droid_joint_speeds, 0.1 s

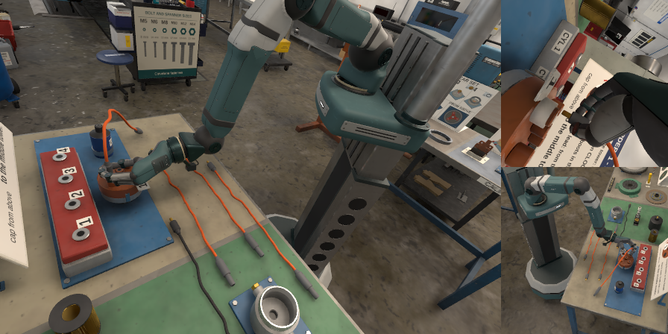R joints -36 67 97 -62 -80, 635 375 958, 96 -4 -27, 4 100 1, 13, tips 17 35 123, 21 62 125, 4 63 124. Torso joints 780. Base. Camera 356 800 1403, -6 -77 -63, -97 -10 21

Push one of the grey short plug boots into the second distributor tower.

[0.00, 0.00, 0.00, 0.00, 0.00, 0.99, 0.000, 0.000, 0.000, 0.000, 0.000, 0.000, 0.000, 0.000, 0.000, 0.000, 0.000, 0.000, 0.00]
